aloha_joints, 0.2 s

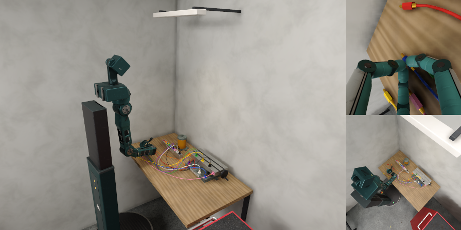R joints -4 -3 77 93 -80 73, 360 239 875, 9 76 -64, -6 -64 -76, 6, tips 0 -5 145, 12 7 150, -13 8 150. Torso joints 784. Base. Camera -559 -1319 1940, 59 71 -37, 77 -64 2
[-0.069, -0.059, 1.350, 1.617, -1.404, 1.278, 0.04, 0.000, -0.005, 0.145, 0.012, 0.007, 0.150, -0.013, 0.008, 0.150, 0.784, 0.000, 0.000, 0.000]

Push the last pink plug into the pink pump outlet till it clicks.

[-0.068, -0.061, 1.353, 1.618, -1.404, 1.286, 0.06, 0.000, -0.004, 0.145, 0.016, 0.010, 0.151, -0.013, 0.008, 0.150, 0.784, 0.000, 0.000, 0.000]
